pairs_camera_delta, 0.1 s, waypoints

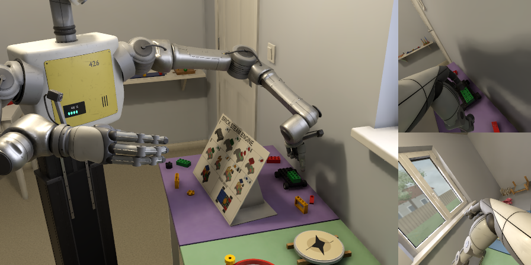R -103 13 792, 85 1 52, 51 16 -84, 104, tips 9 -10 133, 25 112 135, 7 113 135, -11 113 131. L 393 119 1529, 27 88 39, 0 41 -91, 41, tips 12 -11 130, 17 -90 132, 7 -47 80, -10 -43 71. Base. Camera 879, -4 -92 -40

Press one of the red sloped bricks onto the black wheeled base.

R: position x=+1 y=-1 z=+0 rotation rx=+0.0 ry=+0.0 rz=-0.1 | L: position x=+21 y=+30 z=-20 rotation rx=+0.2 ry=+3.8 rz=+2.0 grip=-12 thumb thumb_x=+3 thumb_y=-9 thumb_z=-9 index index_x=+0 index_y=+9 index_z=-9 middle middle_x=+0 middle_y=+0 middle_z=-1 | base forward=+0 left=+0 turn_left=+0.0
